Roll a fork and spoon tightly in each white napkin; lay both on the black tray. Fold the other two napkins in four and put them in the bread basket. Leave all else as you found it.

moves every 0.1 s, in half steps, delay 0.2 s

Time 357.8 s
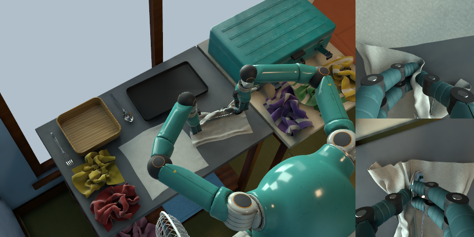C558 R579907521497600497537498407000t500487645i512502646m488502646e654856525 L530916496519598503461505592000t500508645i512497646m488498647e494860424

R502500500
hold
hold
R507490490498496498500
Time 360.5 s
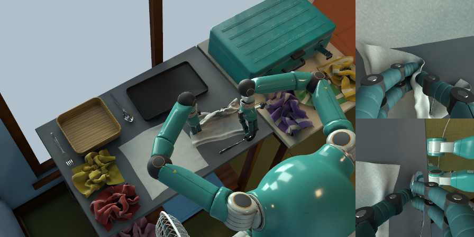C558 R588911491516592465548462421000t500487645i512502646m488502646e651863524 L530916496519598503460505592000t500508645i512497646m488498647e494860424

R484502497498502502500
hold
R500500502500500500500
hold
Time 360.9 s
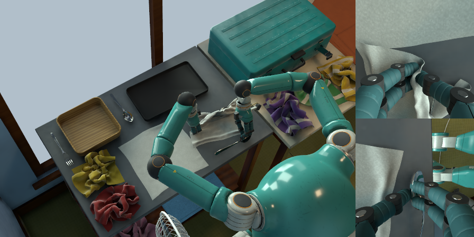C558 R583912490514592464548462421000t500487645i512502646m488502646e648863523 L530916496519598503460505592000t500508645i512497646m488498647e494860424

R500500500
R500502500
R500504500
R500506500
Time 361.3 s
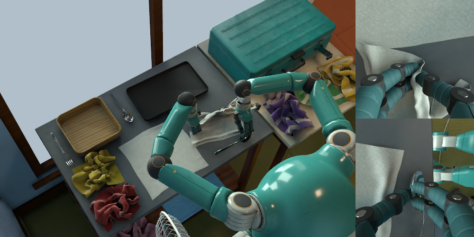C558 R583912490514592464548462421000t500487645i512502646m488502646e648863523 L530916496519598503460505592000t500508645i512497646m488498647e494860424

R500506500
R500506500
R500506500
R500506500
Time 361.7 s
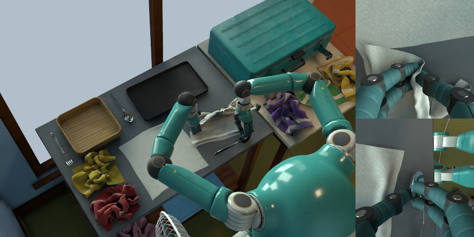C558 R583913490514592464548462421000t500487645i512502646m488502646e648864523 L530916496519598503460505592000t500508645i512497646m488498647e494860424

R500506500
R500506500
R500500500 L500500500
hold
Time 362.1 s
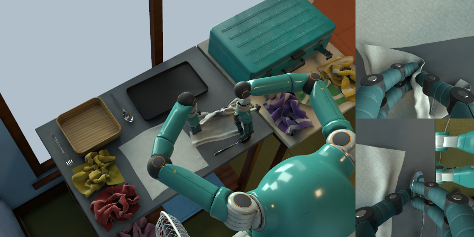C558 R584914490514593465548463421000t500487645i512502645m488502646e648865523 L530916496519598503460505592000t500508645i512497646m488498647e494860424

Ri500485492m500487493
hold
hold
hold
hold
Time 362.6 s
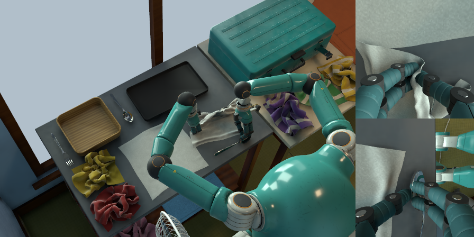C558 R584914490514592464548462421000t500487645i512502645m488502646e648865523 L530916496519598503460505592000t500508645i512497646m488498647e494860424

Rt500517492i500487493m500489494 Lt500474484i500519489m500522487
Rt500507497i500495498m500495498 Lt500479489i500515493m500518491
Rt500499500i500501500m500501500 Lt500485493i500510496m500513494
Rt500498500i500502500m500502500 Lt500486494i500509496m500512495
Rt500498500i500503500m500503500 Lt500486493m500512494
Rt500497500i500504500m500504500 Lt500485493i500510495m500513494
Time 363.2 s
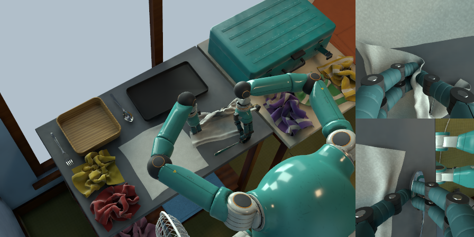C558 R584914490514592464548462421001t500485645i512503646m488503646e648865523 L530916496519598503460505592000t500508645i512497646m488498647e494860424

Rt500489500i500516500m500516500 Lt500484492m500513493
Rt500488500i500517501m500517501 Lm500514493
Rt500490500m500515501 Lt500483491i500511494
Lm500515492
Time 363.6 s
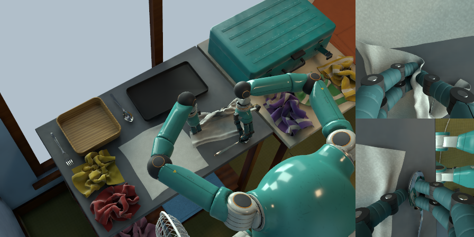C558 R584914490514592464548462421016t500479645i512512646m488511646e648865523 L530916496519598503460505592000t500508646i512497646m488498647e494860424

Ri500503500 Lt500482491i500512494
Rt500497501
Ri500501500
Rt500497501
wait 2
Rt500496501
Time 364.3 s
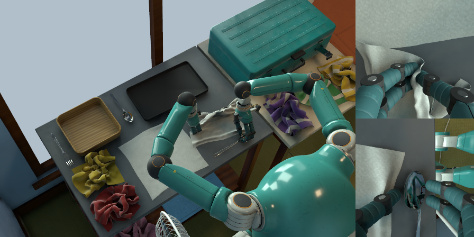C558 R584914490514593465548463421033t500472645i512522647m488523647e648864523 L530916496519598503460505592000t500508645i512497646m488498647e494860424

Lt500481490i500513493m500516491
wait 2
R498482502t500490501i500506500m500505500
R497460508t500489501
R494450520508500503500t500496500i500505500 Lt500479489i500514493m500517491
R491452535515500507500t500504499 Lt500479488i500515492m500518490
R490458555521498510500t500507499
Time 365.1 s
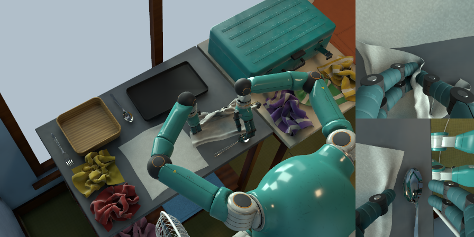C558 R583908491513593465548463420046t500464646i512527647m488526647e648863523 L530916496519598503460505592000t500508645i512497646m488498647e494860424

R488466573523498510500
R488480579521500508500t500503500 Lt500484492i500511495m500514493
R486494577519500508500 Lt500486493i500509495m500512494
R486502575519498508500t500501500e504484500
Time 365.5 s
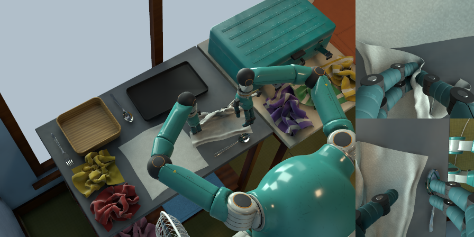C558 R581900504507598480551479416041t500470645i512528647m488527647e649856524 L530916496519598503460505592000t500508645i512497646m488498647e494860424

R486508571520498506500 Lm500513494
R487510559516500505500 Lt500485493i500510495
R491512541512500503500 Lt500486493m500512494
R496508522 Lt500485492m500514493
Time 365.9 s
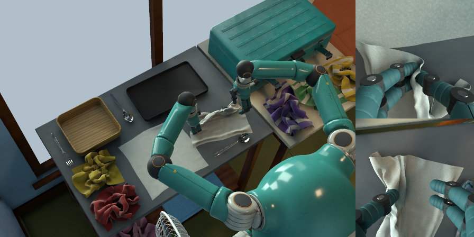C558 R578901520503600493552493415040t500471645i512528647m488527647e649852524 L530916496519598503460505592000t500508645i512496646m488497647e494860424

Lt500484492i500511495
hold
R500500500
hold
hold
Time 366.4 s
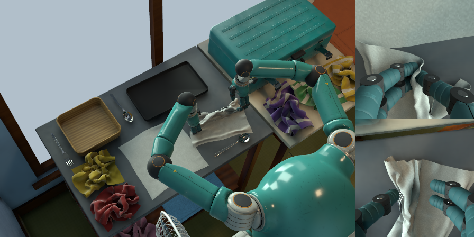C558 R577902524502600497552496415040t500471645i512528647m488527647e649853524 L530916496519598503460505592000t500508645i512496646m488497647e494860424

Lt500488494i500507496m500510495
L500500500t500505499i500490500m500491499
L500498500t500525500i500472501m500476500
Lt500531501i500466501m500470500
Lt500528500i500472500m500471500
Lt500515500m500480500
hold
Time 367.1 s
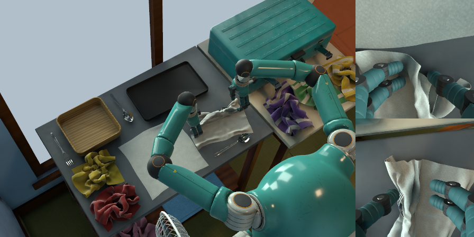C558 R577902524502600497552496415040t500471645i512528647m488527647e649853524 L530916496519598503460505592040t500531646i512471647m488476647e494860424

Li500498500m500495500
hold
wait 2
R500504500502502498500 L500490500t500501500i500499500m500499500
R500508500502502496500 L500482500
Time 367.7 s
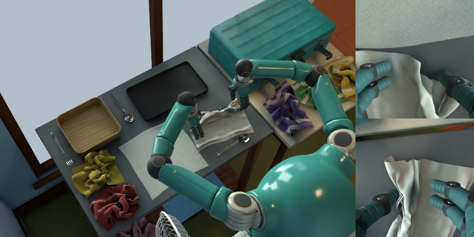C558 R577902524502600497552496415040t500471645i512528647m488527647e649853524 L530916496519598503460505592062t500540646i512461646m488461647e494860424

R502512500503502492500 L498476502
R504514502505502490500 L500476504
R504514502505504490500 L503478510500498506500
R504516502505504488500 L511482515497496512500
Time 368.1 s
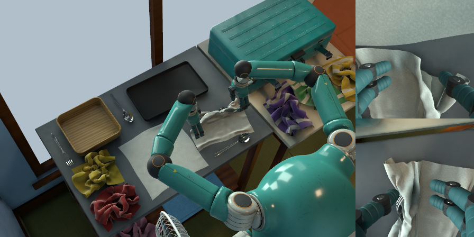C558 R577904524505600499551496414040t500471645i512528647m488527647e648853524 L530913496519598503460505592063t500541646i512461646m488460647e494858424

R506518502505504486500 L517486519495496514500
R506518502503504486500 L520492522495496516500
R508520503503504486500e482498497 L520504522495496516500
R508522503505502486500e482492497 L521512520495494514500
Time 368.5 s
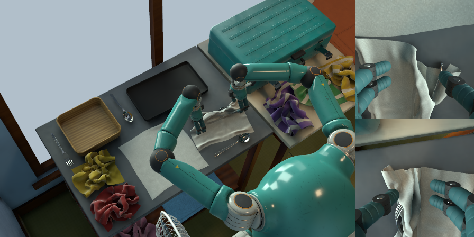C558 R578907525514599502548495413040t500471645i512528647m488527647e644854523 L532909499513599501458504591063t500541646i512461646m488460647e497855429

R506522502505502490500e486492497 L513520513497496510500
R504520502502502494500e490496497 L508522507499498508500
R502518502e496500500 L502522500
R500514500 L500518500
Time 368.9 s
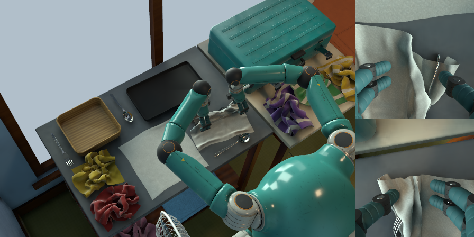C558 R580912526523597504546493411040t500471645i512528647m488527647e641853522 L535911503503600498455503589063t500541646i512461646m488460647e503855436

R500506500 L498510500
L500502500500500500500
hold
L500500500
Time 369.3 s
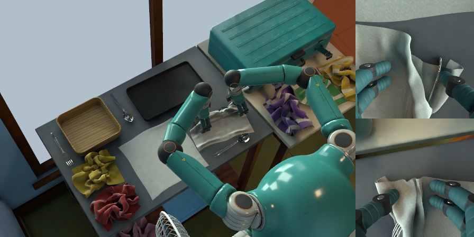C558 R580914526524597504545493411040t500471645i512528647m488527647e640853522 L536914503501600498454502589063t500541646i512461646m488460647e503857437

hold
hold
R500502500
R500506500 L502504504
R500510500 L503510508
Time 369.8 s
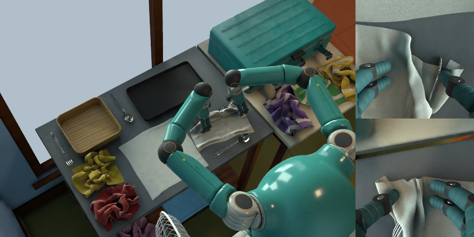C558 R580914526524597504545493411040t500471645i512528647m488527647e640853522 L536914503501600498454503589063t500541646i512461646m488460647e503857437

R500512500 L504512506
R500512500 L502512502
L500510500
L500508500
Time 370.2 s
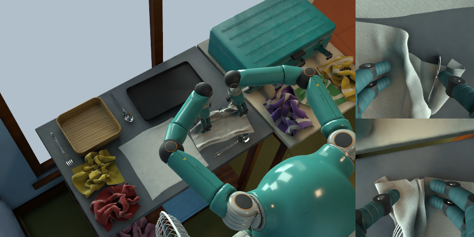C558 R580916526524597505545493411039t500472645i512528647m488527647e640854522 L536916504501600498455502589063t500541646i512461646m488460647e504857438

Rm500501500
Rt500499501 L500508500
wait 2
R500508500t500489501i500508500m500510500 Lt500510500i500491500m500491500
R500508502t500478500i500517500m500521499 Lt500521499i500483500m500480499
R498508504t500465499i500524500m500527499 L498508502t500530498i500476500m500468498
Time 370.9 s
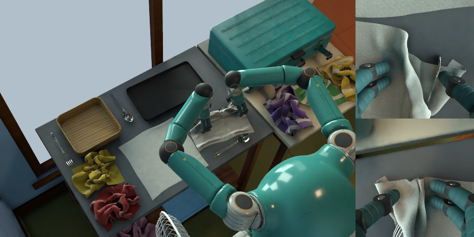C558 R580916526523597505545494411039t500472645i512528647m488528647e640854522 L536917504501600499454501589063t500541645i512461646m488460647e504858438

R496508506t500455496i500528500m500527500 Lt500539493i500474500m500463495
R495508508t500450490i500524500m500522500 Lt500526496m500470494
R497506508t500467492i500522499m500519500 L500506502t500512498i500484498m500490499
R498504506t500484495 L500506500t500498503i500489498m500504503
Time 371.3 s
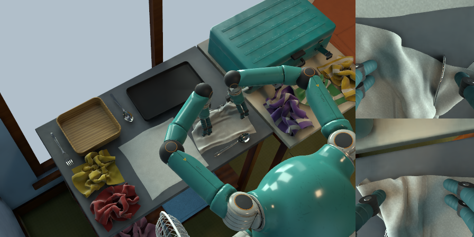C558 R580916526523597505545494411089t500445645i512550647m488553647e640854522 L536917505501600498454502589117t500569644i512438647m488431646e504858438

R496504504t500501502 L500506500t500493504m500509504
R496506504t500511507m500502500 Lt500492504i500498500
R498506506t500514507 Lt500491504i500504501
R498510506t500515507 L500508500t500491504i500506502m500502501
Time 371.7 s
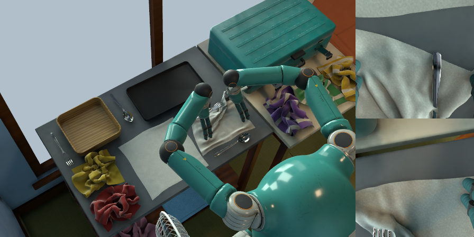C558 R579917528524597504545493411126t500413638i512571647m488571647e639855522 L536917505501600498454502589126t500582642i512420645m488423645e504858438

R498510504t500516506 L498510500t500491504m500502501
R498508502t500516506 Lt500491504
R498508502t500516506 L498510500t500491504i500502501m500503501
R498510502t500514505 Lt500491504i500503501
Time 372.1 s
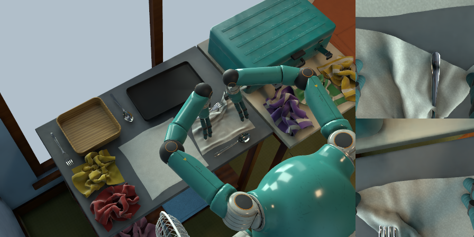C558 R578916529523597506545495411126t500420642i512572646m488572647e638855522 L536917505500600499454501589126t500578644i512424646m488425646e504858438

R498510502t500513505 Lt500491503m500503501
R498510502t500512504 L500508498t500491503
R498510502 L498508500t500491503i500502500
R498510502 L498510500
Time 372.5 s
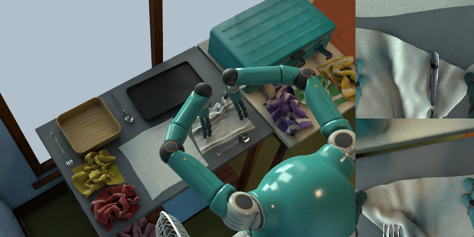C558 R577916530523597507545496411126t500427645i512572646m488572647e637854522 L536917506500600500454501589126t500576645i512426647m488426646e504858438

R498510502t500509503 Lm500499500
R498510504t500507503 Li500499500
R498508504t500506502 L498510500t500495502
R498510504t500504501 Li500499500
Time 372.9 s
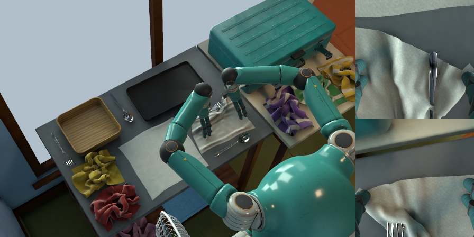C558 R577916531523597507545496411124t500431647i512572646m488572647e637854521 L535917506500600500454500589126t500573646i512427647m488427647e505858438

R496510504t500502500 Lt500496502
R496508504494498496500t500499500 L498508500t500497501
R496508504
R498508506t500497499 L498510500t500498501
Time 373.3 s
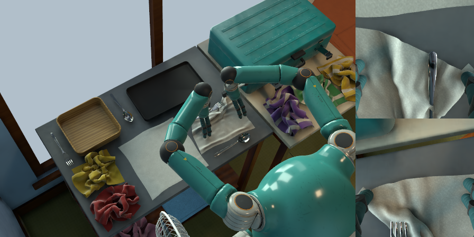C558 R576915532523597507545496411121t500434648i512572646m488572647e636854521 L535917506500600500454500589126t500573646i512426647m488426647e505858438

R498508506t500497499 Lt500499501
R498508506t500496498 L498510500
R496508506t500496499 Lt500501500
R496508506t500497499 L498510502
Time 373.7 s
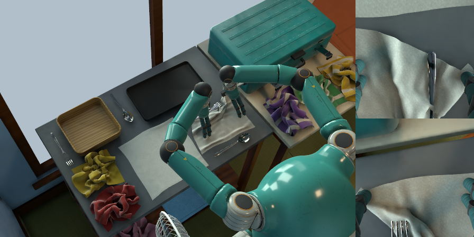C558 R575915533524597506545494411124t500431647i512572646m488572647e634854521 L535917506500600500455500589126t500572647i512426647m488426647e505858438

R496506506t500498499 L498508502t500501499
hold
L498508500
hold
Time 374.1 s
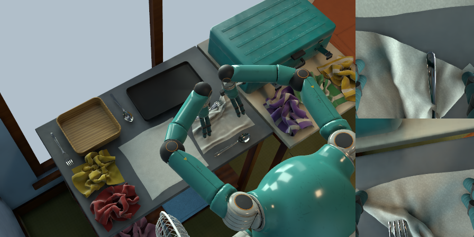C558 R574915534524597506545494411126t500427645i512572646m488572647e633854520 L535917506500600499454501589126t500574646i512426647m488426647e505858438

Lt500501500
hold
Rt500500501
hold
Rt500501501
hold
Lt500498501
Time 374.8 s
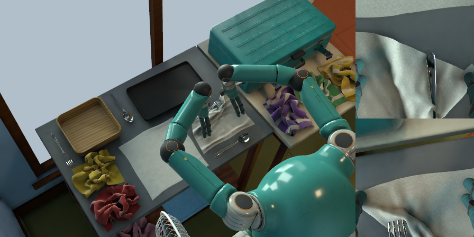C558 R574915534524597505545494411126t500426645i512572646m488572647e633854520 L535917506500600499455501589126t500576645i512426647m488426647e505858438

hold
Rt500502500
hold
hold
hold
Rt500502501 Lt500498501
hold
Lt500497501
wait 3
Rt500503501
Ri500499500m500499500 Lt500497501i500501500m500501500
R502494500t500511501i500490500m500491500 L500494500t500490500i500509500m500509500
R500476498t500513501i500488500m500488500 L500476500t500487500i500512500m500512500
R499460490498500502500t500511500i500488500m500489500 L498460500498498498500t500488500i500511500m500511500
R500454480498498504500t500507500i500489500m500489500 L496456498498496498500t500492499i500511499m500510499
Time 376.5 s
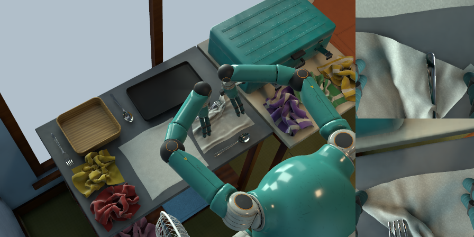C558 R574915534524597505545494411123t500429646i512569647m488570647e633854520 L535916506500600499454501589126t500573646i512429647m488428647e505858439

R501458464496498506500t500505499i500488500m500489500 L492460499498496500500t500494500i500511500m500510500
R498464446495498508500t500505500i500488500m500489500 L486466501498496500500t500494500i500511500m500511500
R499470432495498508500t500506500i500489500m500489500 L480472500498494498500t500494500i500512500m500511500
R500476424495498508500t500507500i500495500m500496500e512488503 L476476498498494498500t500493500i500510500m500511500
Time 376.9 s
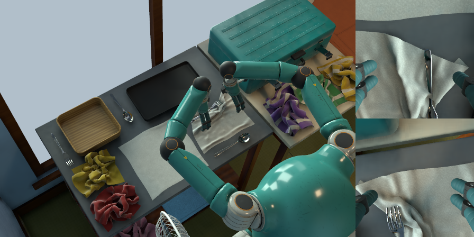C558 R574906530522598504546493412096t500441646i512554647m488555647e635850521 L534908506501600498453503588099t500560645i512444647m488443647e505853439

R502482422495498508500t500508500i500496500m500496500 L478480498498496500500t500493500i500505500m500504500
R502490424495498508500t500509500m500497500 L480484498498496500500t500492500i500503500m500504500
R502498428495498508500t500501500i500496500m500496500 L482490499i500501500m500500499
R503500430497498510500t500512499i500487499m500487499 L482490499500498500500t500490500i500512499m500511499
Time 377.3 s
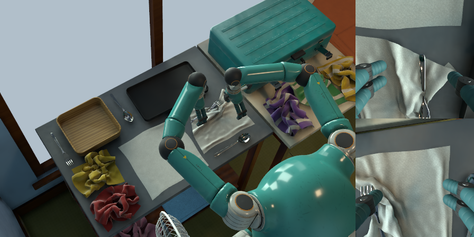C558 R573901514515599502548494413080t500449646i512545647m488546647e638848522 L529902506502600496449504586080t500552646i512455647m488454647e504850438

R503502430497500510500t500502500i500499500m500499500 L482492497t500499500i500501500m500502500
R503502432497500508500t500499500m500500499 L484492497t500498500
R503506430497498508500t500498500i500506500m500505500 L484494499
R505508430497498510500e492504497 L484496499
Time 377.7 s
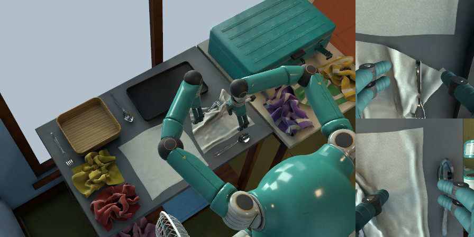C558 R574900499508600500550496413062t500458646i512537646m488538646e639850522 L526900506503600496448505585065t500544646i512462646m488460646e503849437

R505510440497500508500e496502500 L486498497
R504508454498500506500i500501500 L490498497
R502506470 L494500498
hold
